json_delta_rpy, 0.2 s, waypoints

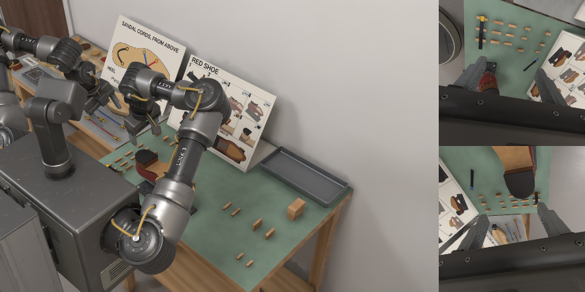R 442 155 1051, 22 26 -94, -98 6 -21, 80. L 444 332 1037, 32 -9 -94, 95 0 32, 81. Camera -370 -816 2063, 59 48 -65, 64 -77 1

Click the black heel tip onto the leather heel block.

{"right": {"position": {"x": 0.1, "y": 0.2, "z": 1.8}, "rotation": {"roll": 0.0, "pitch": -0.4, "yaw": -0.2}}, "left": {"position": {"x": 0.2, "y": -0.1, "z": 0.0}}}
